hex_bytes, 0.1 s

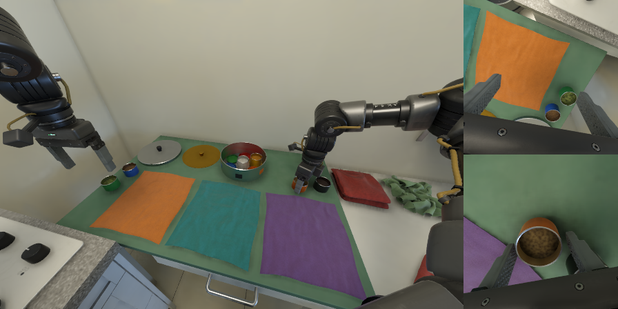R 280 467 419, 0 100 0, 68 0 73, 71. L -381 273 312, 0 100 0, -100 0 9, 110. Base. Head -14 37. Camera 1333, 0 61 80, 100 0 0

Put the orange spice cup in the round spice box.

800800800800800800612800800800800800800000800800800800800
